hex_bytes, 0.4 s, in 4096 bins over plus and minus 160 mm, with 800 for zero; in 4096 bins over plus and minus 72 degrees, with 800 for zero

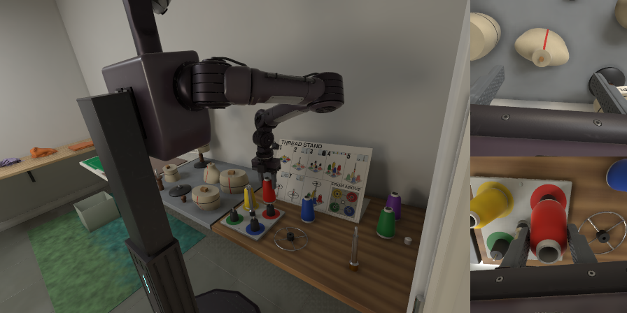R 71 485 856, 0 100 0, 82 0 -57, 46. L -274 353 1285, 0 100 0, -73 0 68, 110. Base. Camera 645, -5 37 93, 99 14 0

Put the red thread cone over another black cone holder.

80C8038B2800800800A39800800800800800800000800800800
